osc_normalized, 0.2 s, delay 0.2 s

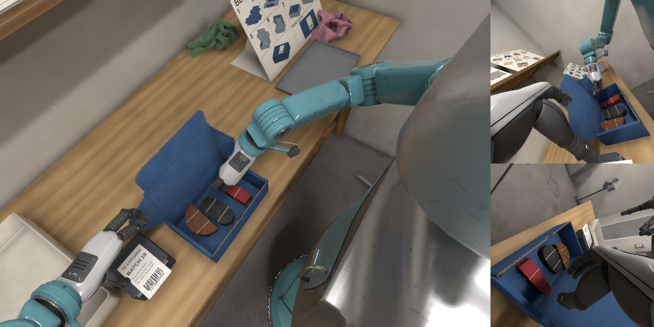R 421 -42 977, 47 -11 -88, 5 99 -9, 41, tips 15 19 124, 21 74 125, 4 75 126. L 416 224 1114, 12 -32 -94, -33 88 -34, 96, tips 15 12 123, 21 -105 124, 4 -107 126. Base. Camera 145 181 1628, 34 -36 -87, -81 -58 -8

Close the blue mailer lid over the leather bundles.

[-0.010, 0.031, -0.051, 0.019, 0.001, 0.001, -0.02, -0.001, -0.038, 0.006, 0.002, 0.037, 0.000, 0.000, 0.039, 0.000, 0.026, -0.059, -0.016, 0.047, -0.078, -0.111, -0.89, 0.000, -0.064, 0.007, 0.000, 0.035, 0.006, 0.000, 0.042, 0.000, 0.000, 0.000, 0.000]
